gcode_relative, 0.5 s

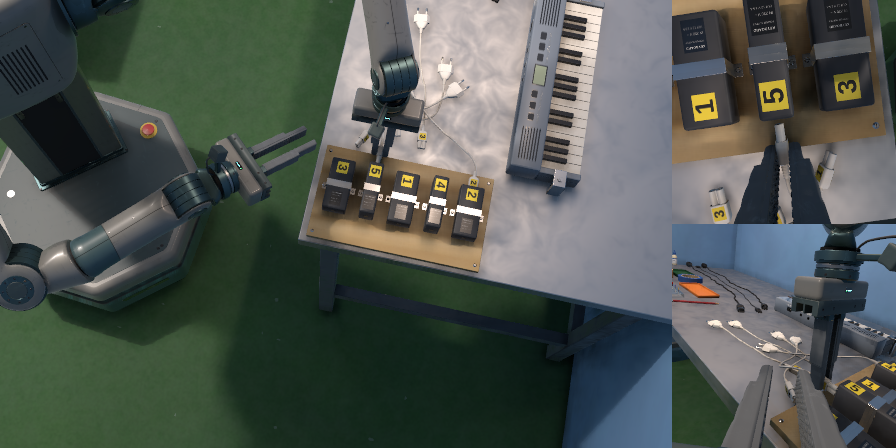R 388 452 913, -9 97 -22, 99 10 4, 24. L 447 594 838, 11 -9 -99, -64 -77 0, 11. Camera 965 172 2430, -25 16 -95, 47 88 2

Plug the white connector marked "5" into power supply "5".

T1 G91 G1 X0.0 Y0.1 Z0.0
T2 G91 G1 X5.9 Y-4.5 Z-0.1 A0.0 B0.0 C-0.2 S0.0
